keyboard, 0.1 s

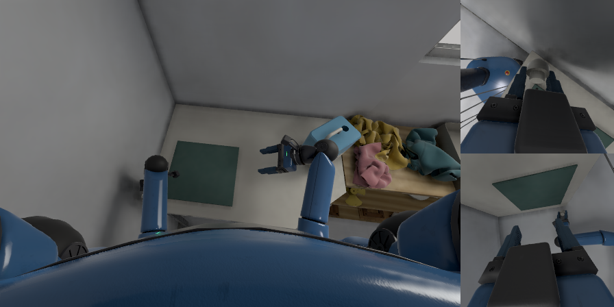R 126 703 323, -77 62 13, -14 3 -99, 72. L -336 838 226, -38 90 -22, -32 10 94, 43. Camera 904, 0 89 45, 100 0 0

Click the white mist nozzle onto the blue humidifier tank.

L> d5 w2 q1 l2 x6
